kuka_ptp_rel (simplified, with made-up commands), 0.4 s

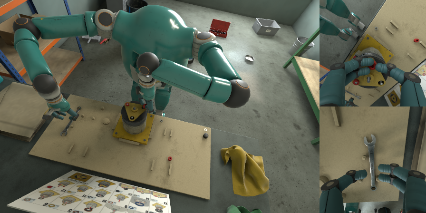R joints 78 80 -62 111 -92 82 -41, 460 -302 54, 0 1 -100, 1 -100 -1, 22, tips 0 -20 130, 12 19 131, -12 19 131. L joints 109 49 -65 120 -78 96 132, 367 52 183, -1 1 -100, 81 59 0, 6, tips 0 14 129, 12 -6 130, -12 -13 132. Torso joints 429. Base. Camera 774 139 766, -59 -4 -81, -23 97 12

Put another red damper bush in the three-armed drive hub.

R: GRIP(22.6)
L: PTP_REL {A1 0.54, A2 -2.23, A3 -0.45, A4 -1.73, A5 -0.82, A6 -0.25, A7 0.46}
L: GRIP(0.0)
L: SET_index({index_x 0.0, index_y -0.9, index_z 1.2})
L: SET_middle({middle_x 0.0, middle_y 1.9, middle_z -1.0})
